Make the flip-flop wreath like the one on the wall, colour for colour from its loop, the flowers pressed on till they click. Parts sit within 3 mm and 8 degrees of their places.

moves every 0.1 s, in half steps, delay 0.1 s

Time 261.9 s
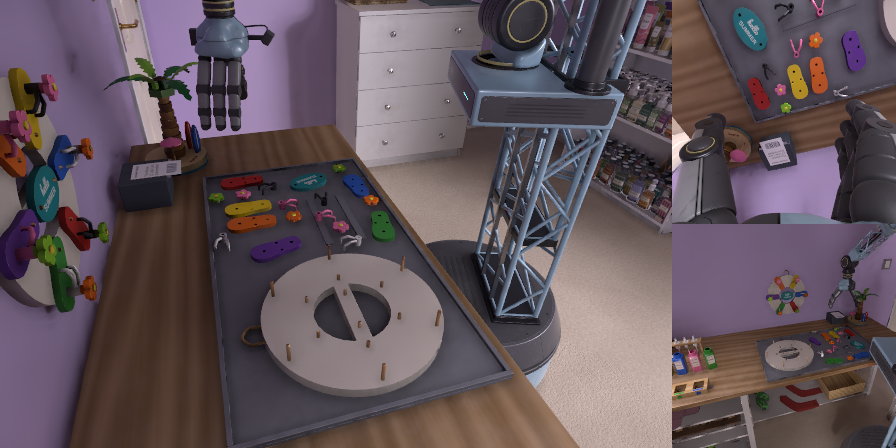C535 R439582481500600500494500400152t500408676i530590678m500590678r470590678e524446523

hold
R506500502500498500500t500503500i500497500m500497500r500497500
R512500507500494500500t500507500i500493500m500493500r500493500
R525500514500488500500t500510500i500490500m500490500r500490500
R539502522500480500500t500510499i500490499m500490499r500490499
R555508530500472500500t500509499i500490499m500490499r500490499
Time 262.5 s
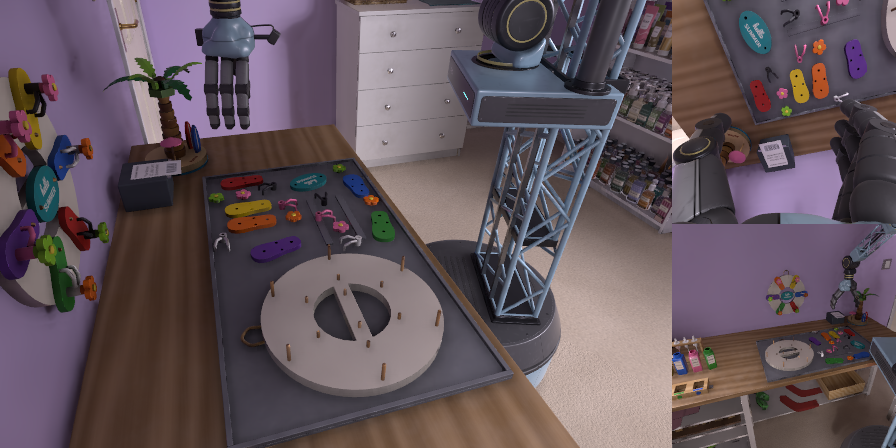C535 R442582483500600500501500400142t500416677i530581679m500581679r470581679e526445524

R569520538500464500500t500507500i500490500m500490500r500490500
R578536543500460500500t500507500i500490500m500490500r500490500
R584554548500456500500t500507500i500489500m500489500r500489500
R581570545500458500500t500507500i500489500m500489500r500489500
R572584541501462498500t500508499i500489500m500489500r500489500
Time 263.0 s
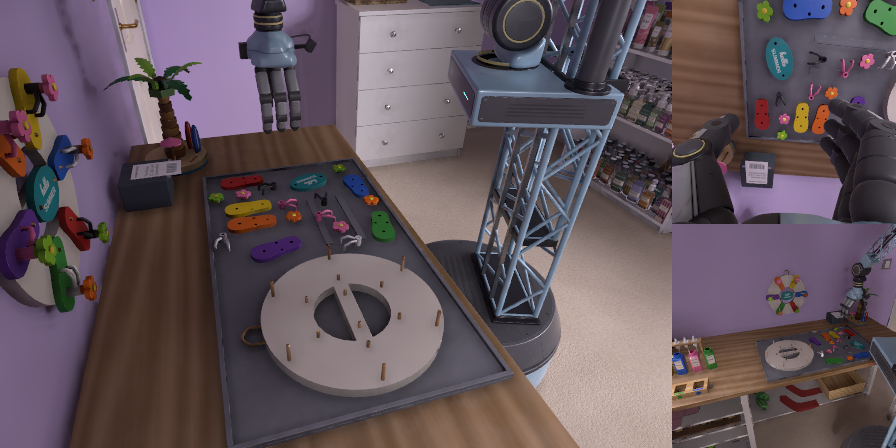C535 R462592494499600500536500407114t500427676i530565678m500565678r470565678e534439531

R560594532501468498500t500508499i500489500m500489500r500489500
R548602525500476500500t500509499i500488500m500488500r500488500
R534596518500484500500t500509500i500488500m500488500r500488500
R522584511500490500500t500510500i500488500m500488500r500488500
R510568506500494500500t500511500i500489500m500489500r500489500
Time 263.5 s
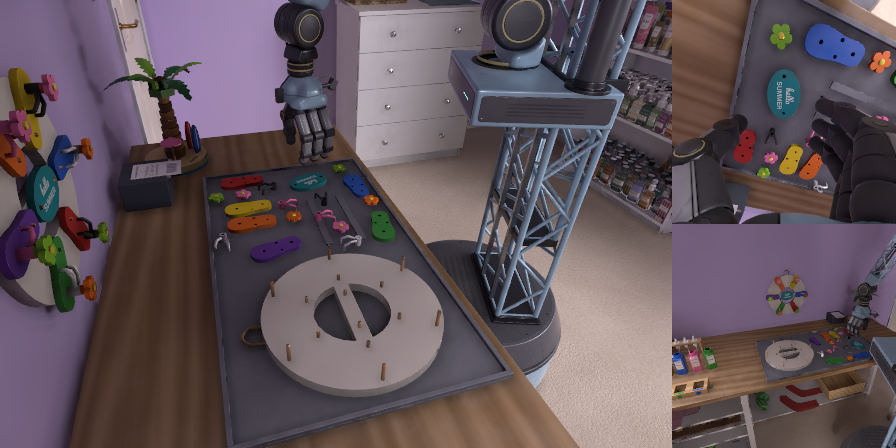C535 R475617501500600500557500418085t500439676i530547678m500547678r470547678e524445533

R505550504t500510500i500495500m500495500r500495500
R501532503t500510500i500496500m500496500r500496500
R500514500t500511500
R500504500t500502500i500499500m500499500r500499500
R500500500t500505500i500496500m500496500r500496500
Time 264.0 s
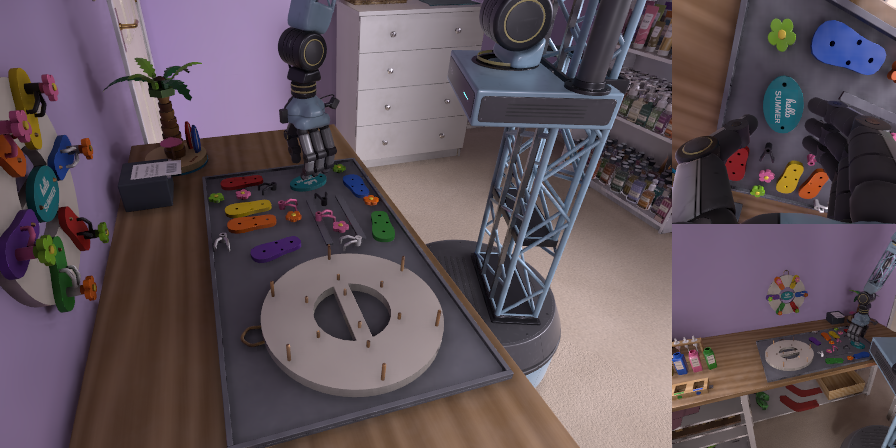C535 R476627502500600500558500419063t500453676i530539678m500539678r470539678e516452530

Rt500501500i500499500m500499500r500499500
Rt500505500
Rt500505500
Rt500506499i500497499m500497499r500497499
Rt500512498i500493499m500493499r500493499
Rt500501500i500501500m500501500r500501500
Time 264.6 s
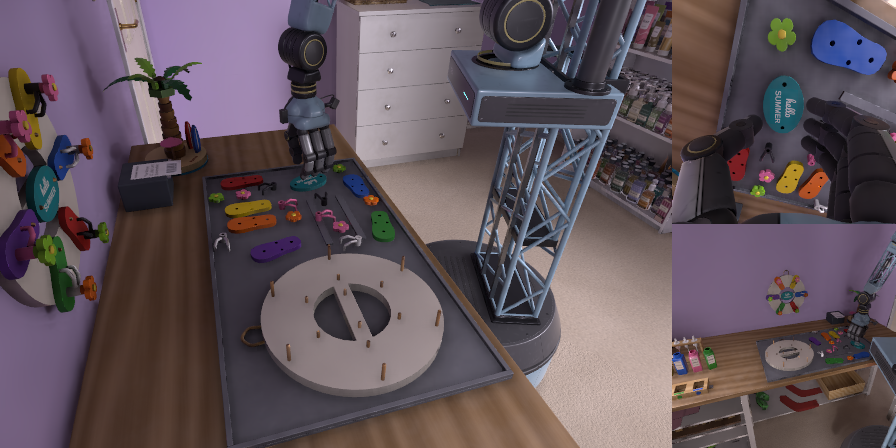C535 R476627502500600500558500419054t500459675i530536678m500536678r470536678e516452530

hold
R504502501500498500500
R509506504
R509514505
R506522502
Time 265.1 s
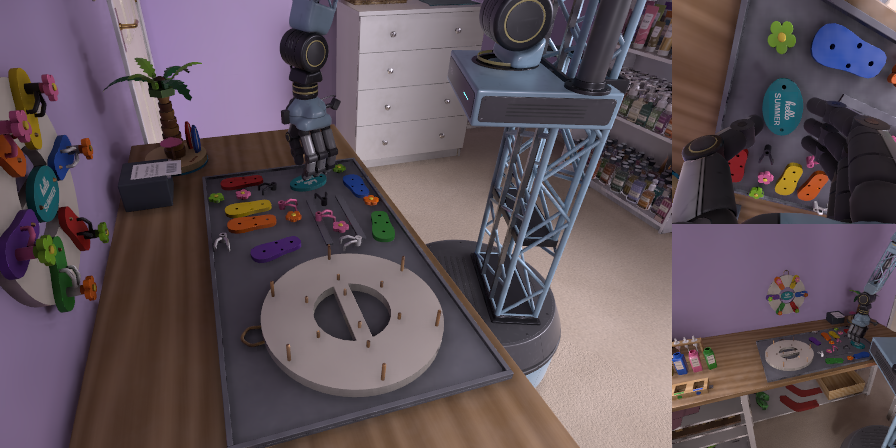C535 R478628503500600500559500419055t500460676i530538678m500538678r470538678e516452529

R500528500
R500530500
R500526500
R500518500
R500510500
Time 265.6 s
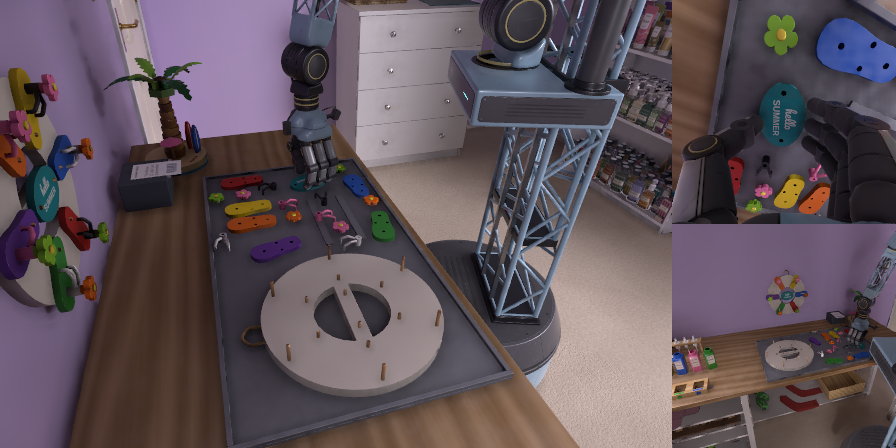C535 R478635503500600500559500419055t500460676i530538678m500538678r470538678e512457527

hold
R500502500
hold
hold
Rt500503500i500497500m500497500r500497500
Rt500504500i500495500m500495500r500495500
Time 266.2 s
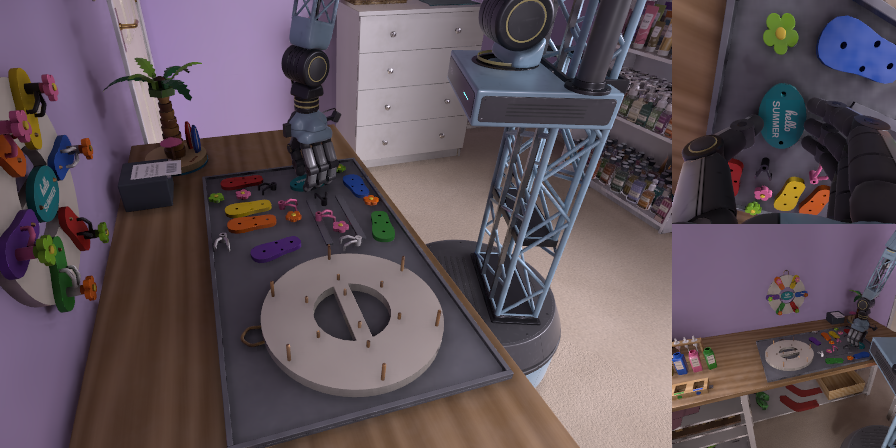C535 R478636503500600500559500419055t500460676i530538678m500538678r470538678e511458526

Rm500500501
Rt500505500i500495500m500501500r500495500
Ri500496500r500496500
Rt500505500i500496500r500496500
Ri500496500r500496500
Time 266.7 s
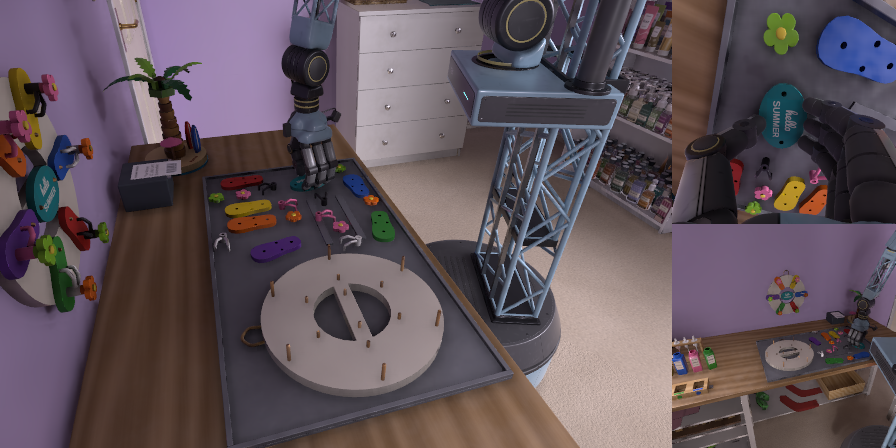C535 R478636503500600500559500419051t500464676i530532678m500538678r470532678e511457526

Rt500505500i500495500r500496500
Rr500496500
Rt500499500i500495500r500495500
Ri500495500r500499500
Rt500502500i500499500
Rt500507499i500497499m500497500r500497499
Rt500511497i500495498m500495499r500495498
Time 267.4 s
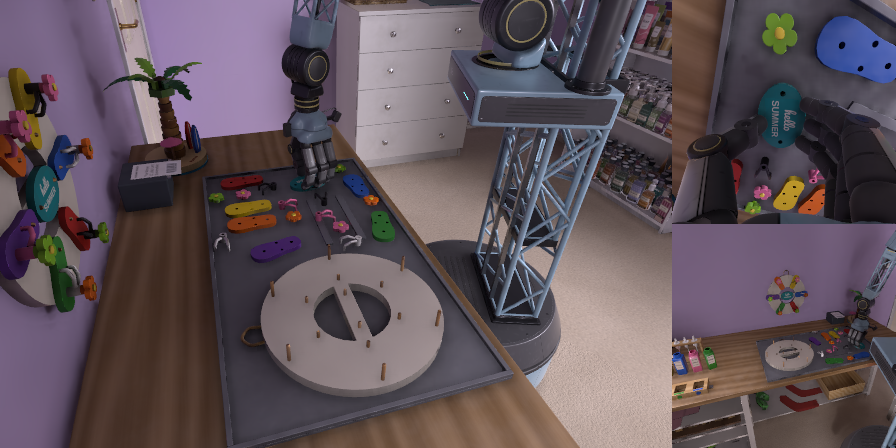C535 R478635502500600500559500419049t500465676i530529679m500538678r470528678e511457526

Rt500513497i500493498m500494499r500493498
hold
hold
R503494499
R501484496500502500500
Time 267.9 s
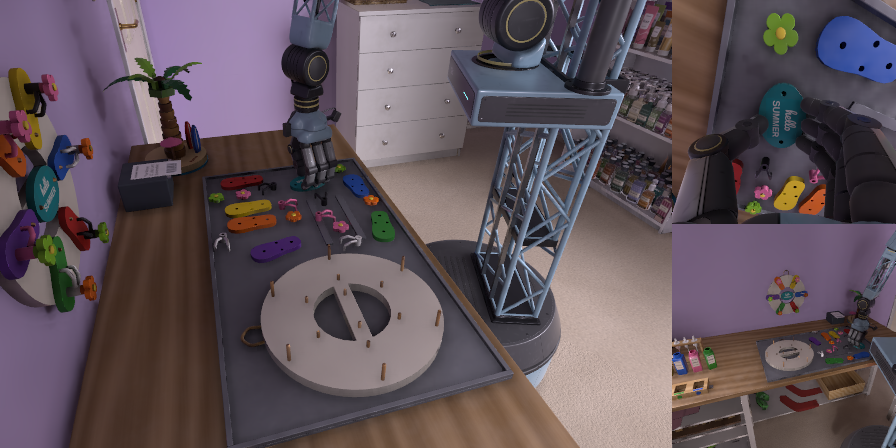C535 R478635503500600500559500419044t500466676i530530678m500534677r470529678e511457526

R504470484500508500500
R508460469500514500500
R512454442500526500500
R515456422500536500500
R519462402500544500500
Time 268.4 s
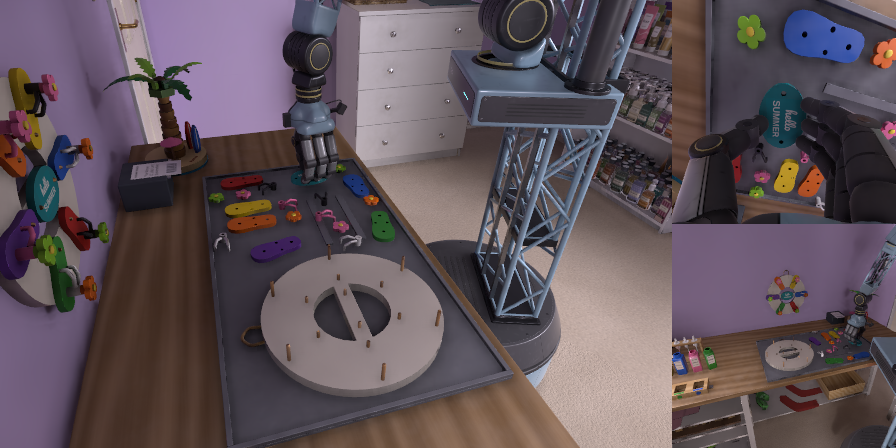C535 R480626493500600500546500411044t500467676i530530678m500534677r470529678e517452523

R523470391500550500500
R523478387500552500500
R523486391498550499500e531500414
R523494391498550499500e531506415
R522498388498550499500e528510417
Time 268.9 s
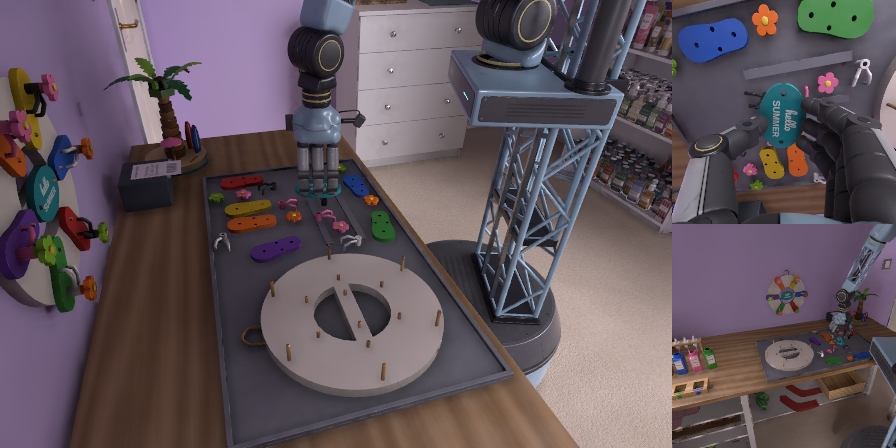C535 R486620465500600500502500400044t500467676i530530678m500534677r470529678e527448502

R523500387500552500500e531514415
R523498385500554500500e535516415
R527498382498554499500
R526498377497554501500
R524500376499556502500
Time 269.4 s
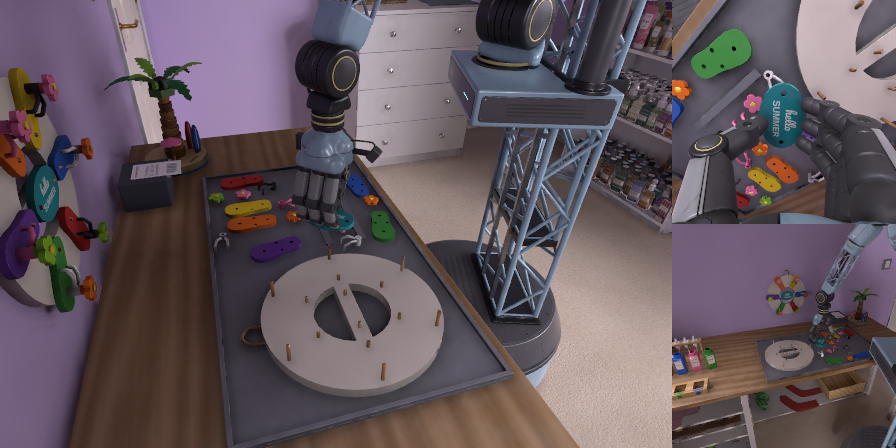C535 R492620433500600500453500412044t500467676i530530678m500534677r470529678e536452479

R525500375500558500500
R526502377498558499500
R525502381497556501500
R524504389499550502500
R520510405500544500500
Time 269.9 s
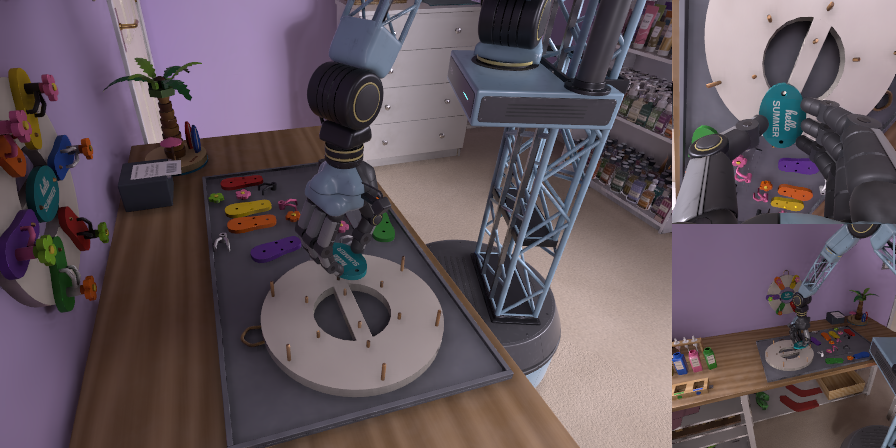C535 R499620400500600500415500447044t500467676i530530678m500534677r470529678e548460457

R514514424498536499500
R510518446497526501500
R509518467499516502500
R504512484
hold
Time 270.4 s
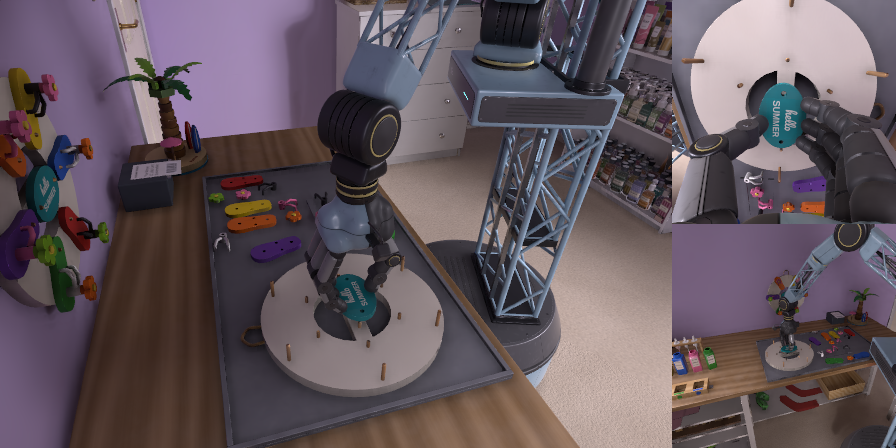C535 R502624384500600501404500471044t500467676i530530678m500534677r470529678e555470444

R499500502
R502500501498500499500
hold
hold
hold
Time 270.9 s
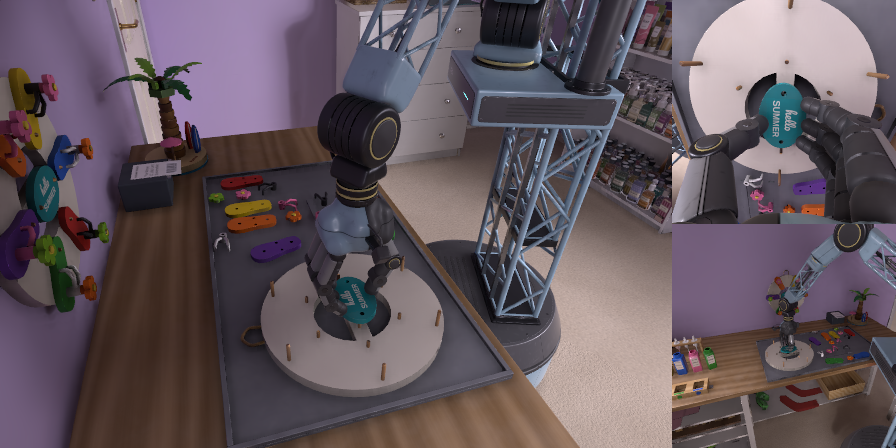C535 R502625384500600500404500471044t500467676i530530678m500534677r470529678e554470443

hold
R497506503500502500500
R493512506501502498500
R494512504
R497506501
R502506501
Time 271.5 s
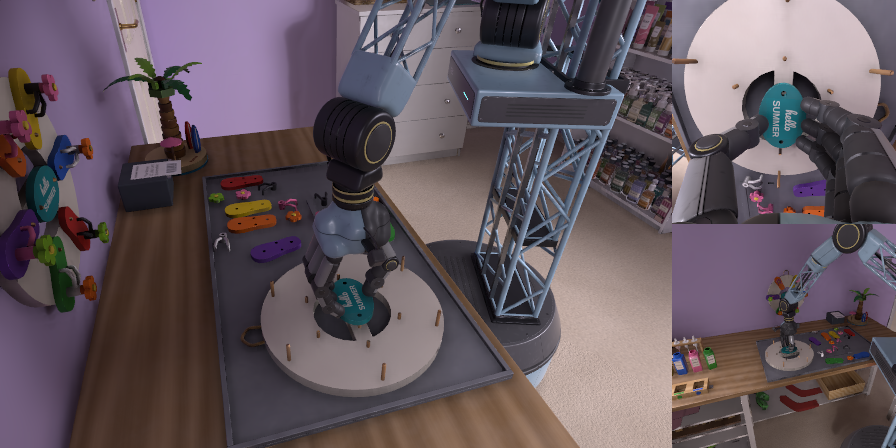C535 R501627385501600500404501472044t500467676i530530678m500534677r470529678e553472443

R502508501
R499510502
R500510500
R500512500
R500512500
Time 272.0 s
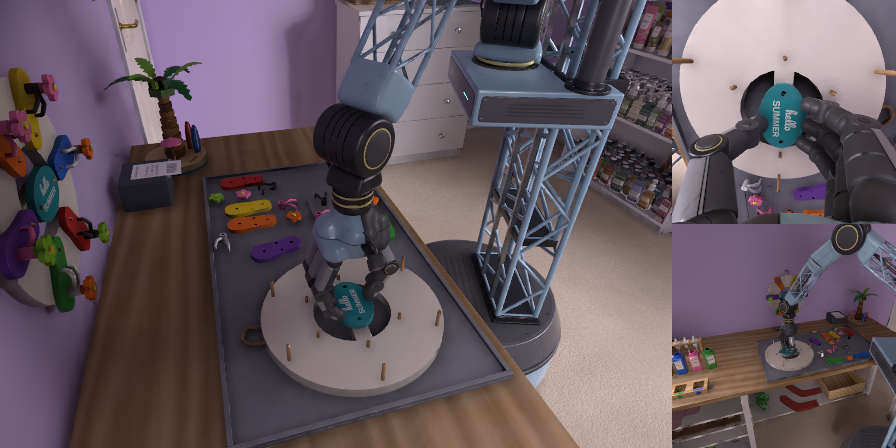C535 R501629385501600500404501472044t500467676i530530678m500534677r470529678e552473442

R499508502
hold
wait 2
R500498500t500510497i500494498r500494498
R500496500t500503498i500500499m500501500r500500499
Rt500495500i500506500m500504501r500507500
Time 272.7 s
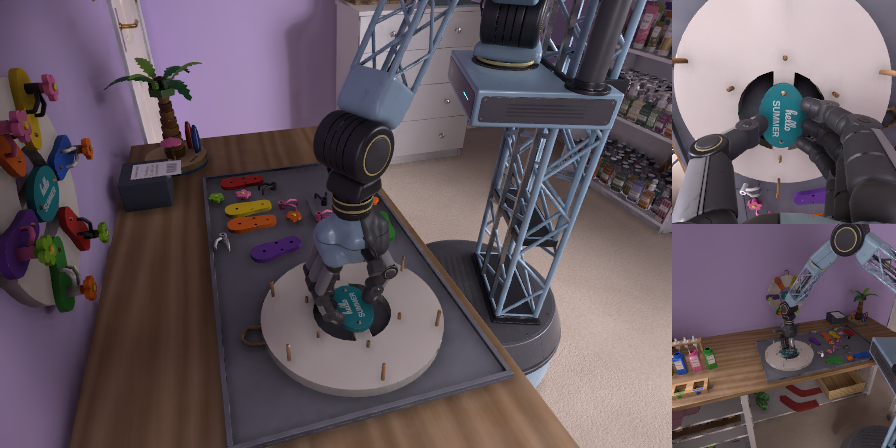C535 R501631385501600500404501472044t500467676i530530678m500534677r470529678e552474442

Rt500493500i500509500m500505501r500509500
Rt500492500
Rt500495500
Rt500502500i500497500m500498500r500498500
R500492504t500507500i500493500m500494500r500493500
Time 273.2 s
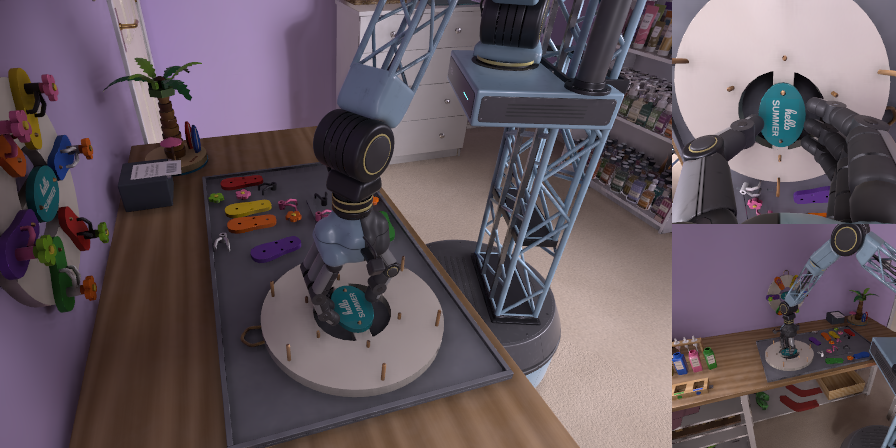C535 R501630385501600500404501472055t500460676i530538678m500538678r470538678e552474442

R501482509t500511500i500489500m500490500r500490500
R503472525t500504500i500495500m500495500r500495500e512476513
R504470545t500504500i500495500m500495500r500495500
R505472569502498501500t500501500i500499500m500499500r500499500
R504474589t500505499i500497499m500497499r500498499
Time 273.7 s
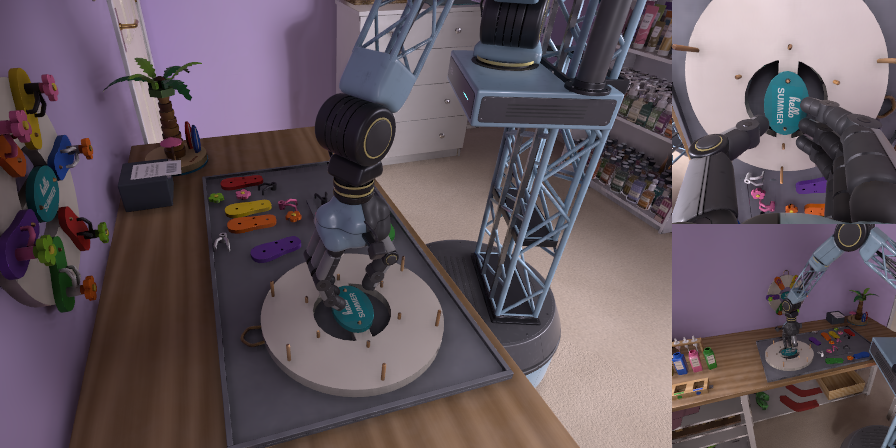C535 R502626390501600500404501472040t500468676i530529678m500530678r470529678e554469445

R507482608500498500500t500502500i500499500m500498500r500499500
R509488621i500499500m500498500r500499500
R510494628501498498500t500505499i500497500m500496500r500497500
R511498627503496499500t500499500i500500501m500499500r500501500
R510500628t500504500i500498500m500498500r500498500
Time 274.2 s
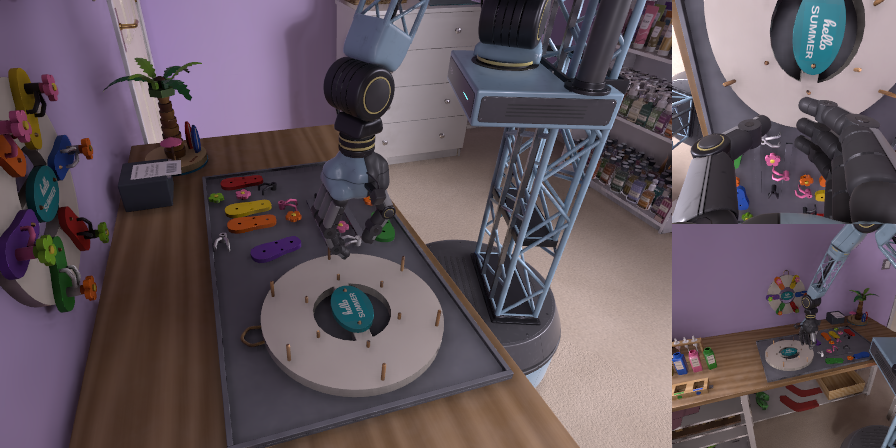C535 R504621419500600500405500470033t500471675i530527678m500527678r470527678e552455461

R510500628502498501500t500499501i500501500m500501500r500501500
R510500628500498500500
R509500626501496498500
R508500628
R508500628502498501500
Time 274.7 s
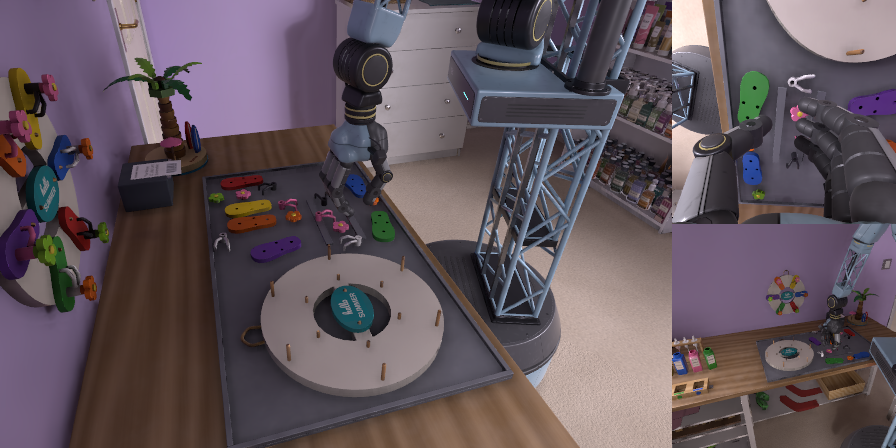C535 R506621453500600500406500467032t500472676i530527678m500527678r470527678e546446479

R509500626502498501500
R509504620
R507508604500498500500
R508514585
R506518562503498499500
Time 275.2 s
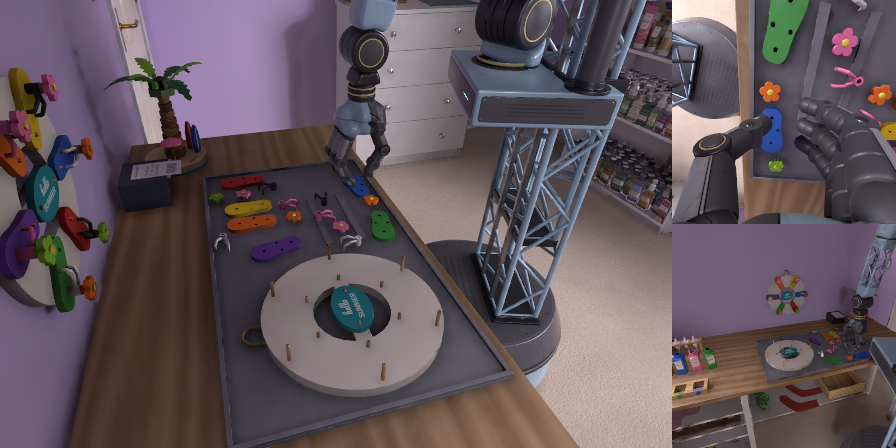C535 R509622485499600500406499465032t500471676i530527678m500527678r470527678e539441498

R503520542503498499500
R500514522
R499508508
hold
hold
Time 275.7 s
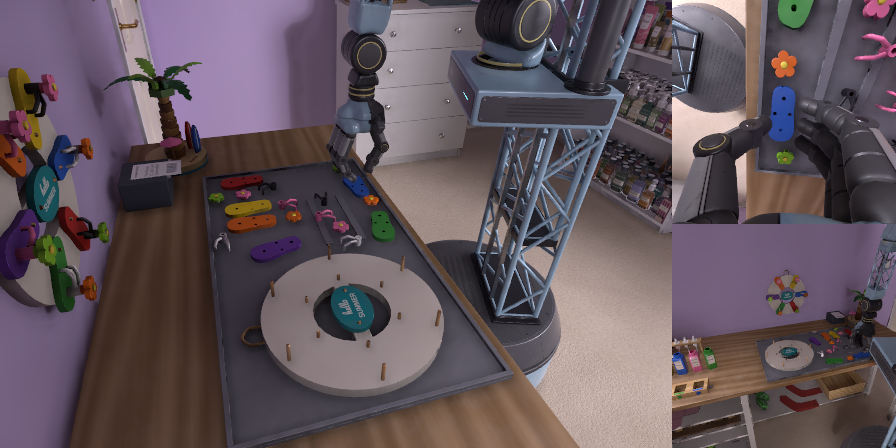C535 R509626496500600500407500464032t500471676i530527678m500527678r470527678e533444503

hold
hold
hold
R497514501
R495528502
R495536502
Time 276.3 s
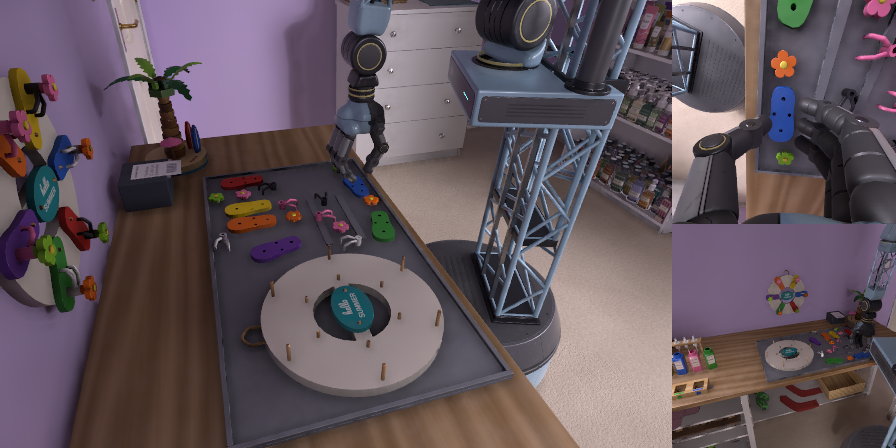C535 R509627495500600500407500464032t500471676i530527678m500527678r470527678e532444502

R497532501
R502524501
R502516501
hold
hold
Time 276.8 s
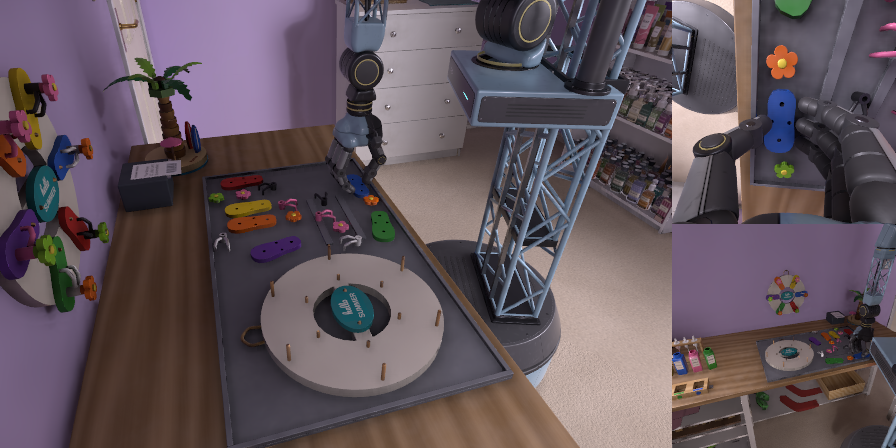C535 R509635496500600501407500464032t500471676i530527678m500527678r470527678e524451501

R500500500
hold
Rt500502500i500498500m500499500r500499500
Rt500505500i500495500m500495500r500496500
hold
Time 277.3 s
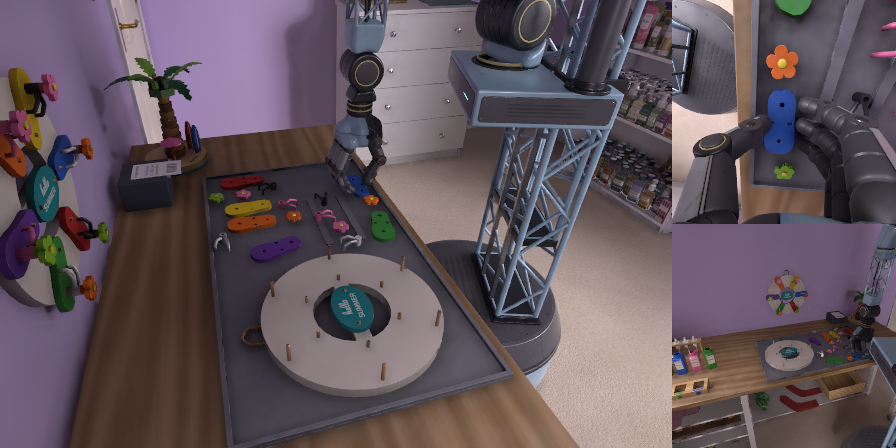C535 R509635496500600500407500464032t500472676i530527678m500527678r470527678e524451501

Rt500505500i500495500m500495500r500496500
Rt500505500i500495500m500495500r500496500
Rt500505500i500495500m500495500r500496500
Rt500505500i500495500m500495500r500496500
Rt500499500i500499500m500499500r500501500
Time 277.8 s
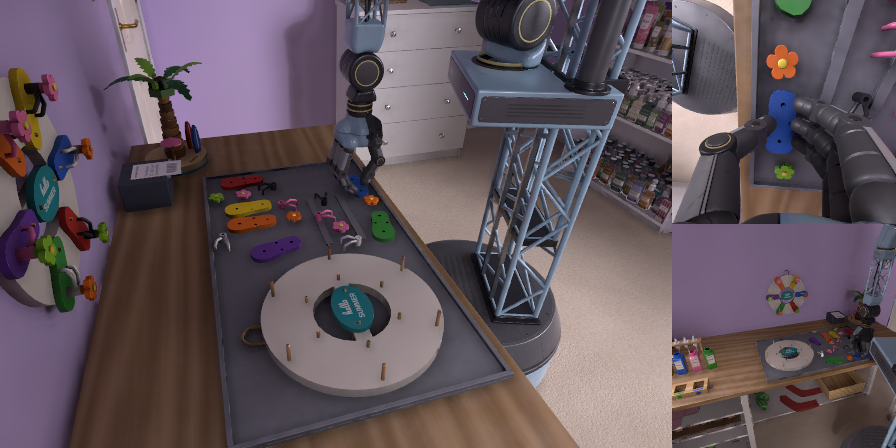C535 R509635496500600500407500464018t500478676i530520678m500519678r470522678e524451501

Rt500507498i500497499m500497499r500497499
Rt500513495i500494498m500494498r500494498
Rt500518492i500491496m500491496r500491497
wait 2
R501492498m500491497
R500484496i500491497
R497470486
R496460473
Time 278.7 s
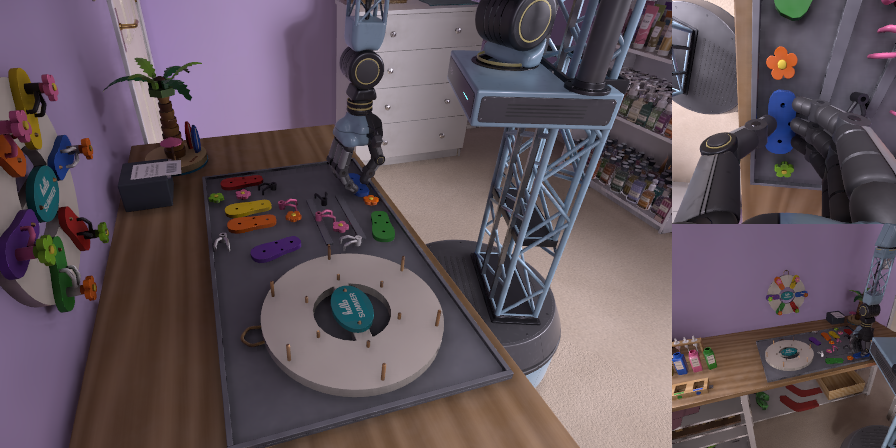C535 R509633495500600500407500464018t500478676i530519678m500519678r470522678e526449501

R492454450
R488456431
R482460409500502500500
R481466394
R480474387
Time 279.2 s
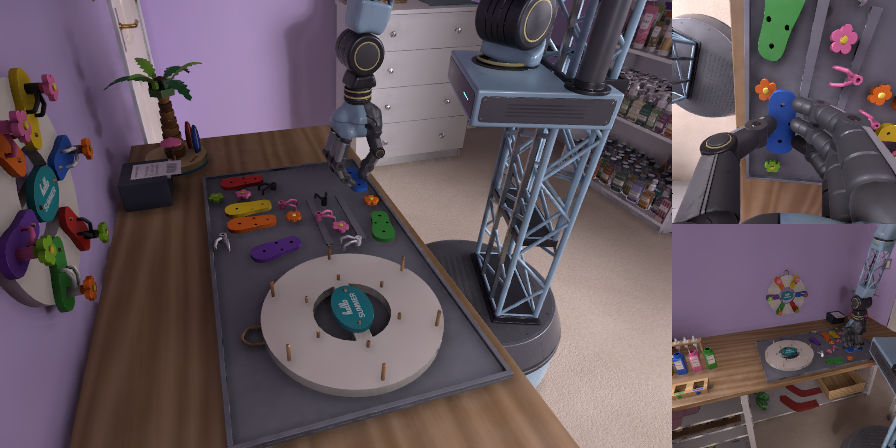C535 R506622480500600500407500464018t500478676i530519678m500519678r470522678e539443494

R480484385500502500500e529512436
R478492384e521518435
R479496382e516524437
R480498385497502501500e512526442
R480498387
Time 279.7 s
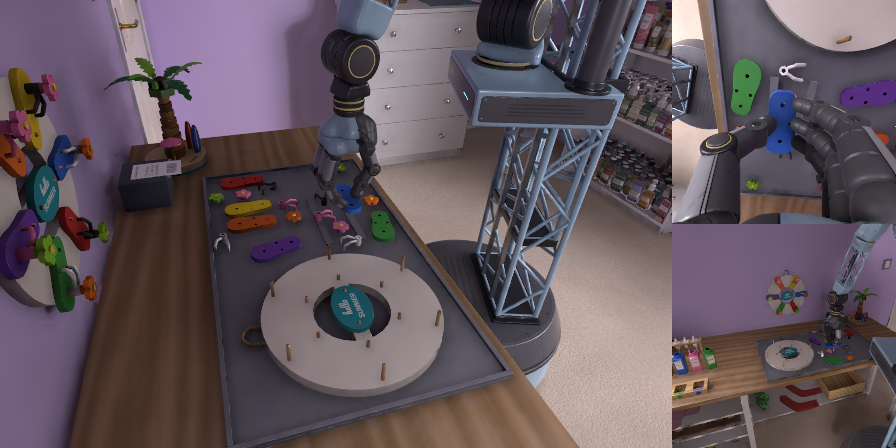C535 R500618449500600501406501466018t500478676i530519678m500519678r470522678e547446477

R479498389499502502500
R480500391500502500500
R484502404
R486504421
R490504443497502501500
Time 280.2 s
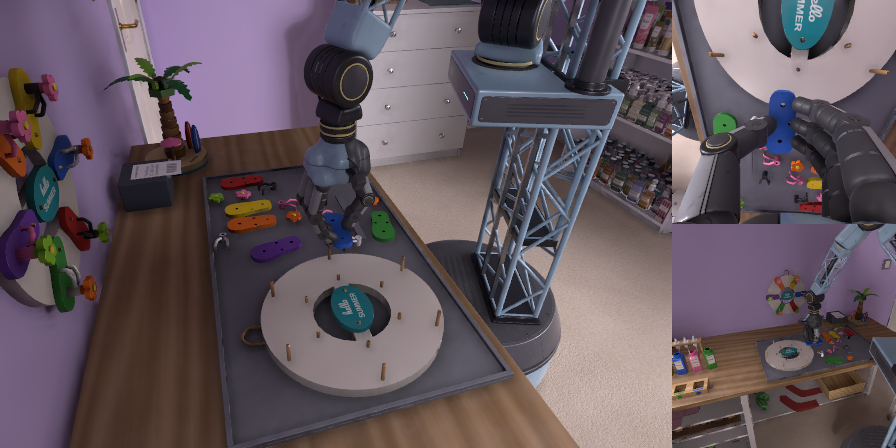C535 R495618420500600501405501468018t500478676i530519678m500519678r470522678e549455462

R493506458
R496504477
R498502493
R500500500
hold
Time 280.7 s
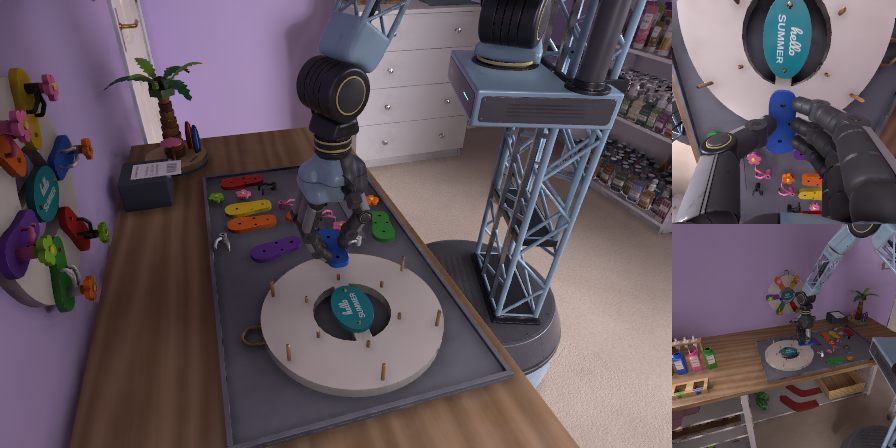C535 R494619410500600500405500468018t500478676i530519678m500519678r470522678e548459457

hold
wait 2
R502504501
R503510499
R503514499501500503500
R500514500
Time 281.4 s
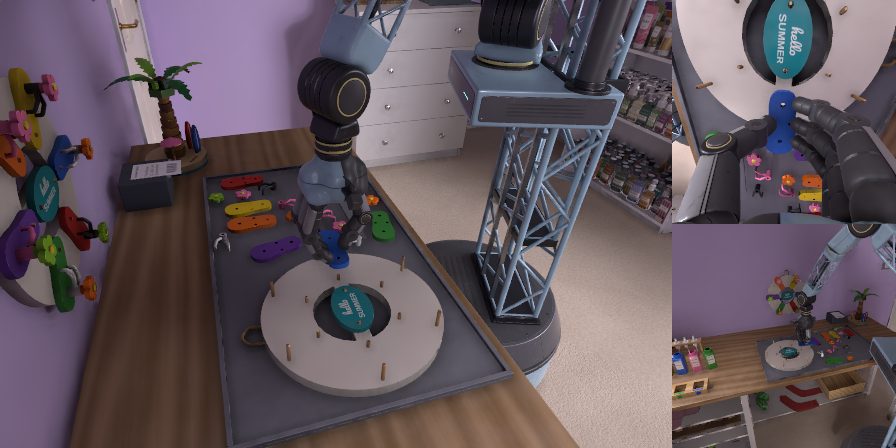C535 R494621410500600500405500468018t500478676i530519678m500519678r470522678e548460457

R502516501
R500520500
R500524500
R500524500
R500520500
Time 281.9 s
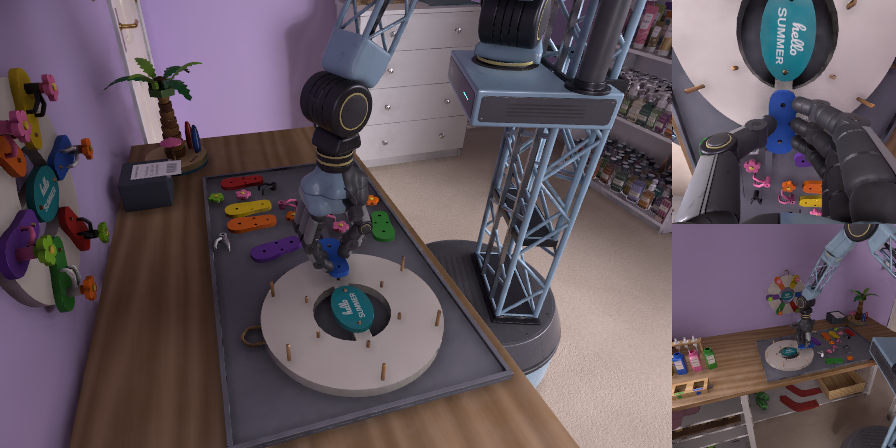C535 R494626410499600501405499468018t500478676i530519678m500519678r470522678e547463454

R500516500
R499514502
R499512502
hold
R500502500
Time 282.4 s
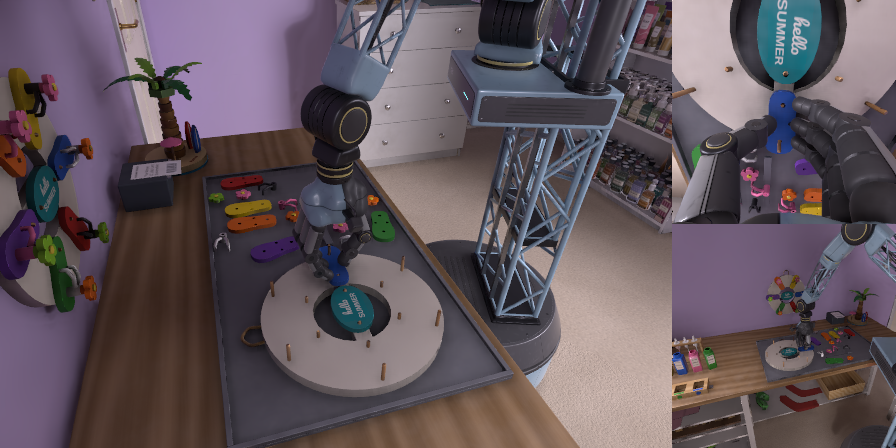C535 R494630410499600501405499468018t500478676i530519678m500519678r470522678e545466453

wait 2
R500498500r500491497
Rt500512495i500495498m500495498r500495498
Rt500500498i500503499m500503499r500501499
R499498502t500493500i500508500m500508500r500505500
Rt500491500i500509500m500509500r500506500
